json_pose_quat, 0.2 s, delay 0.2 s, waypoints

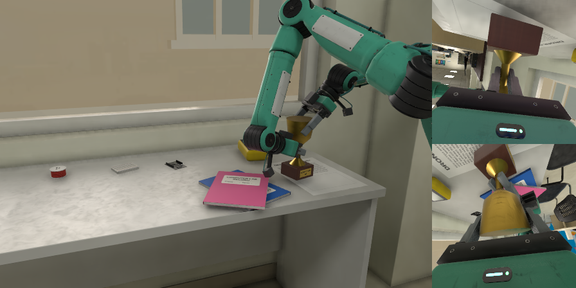R 422 338 929, 7 67 -74, -100 10 0, 87. L 423 328 849, 33 -87 -38, 94 35 0, 15. Camera -514 945 1198, 90 -32 -29, -33 -94 0
{"right": {"position": [0.422, 0.338, 0.929], "rotation": [0.267, -0.626, 0.692, 0.240], "gripper": 0.087}, "left": {"position": [0.423, 0.328, 0.849], "rotation": [0.461, 0.473, 0.682, -0.316], "gripper": 0.015}}

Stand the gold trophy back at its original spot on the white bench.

{"right": {"position": [0.422, 0.339, 0.930], "rotation": [0.267, -0.624, 0.694, 0.240], "gripper": 0.110}, "left": {"position": [0.423, 0.328, 0.850], "rotation": [0.459, 0.472, 0.683, -0.318], "gripper": 0.000}}
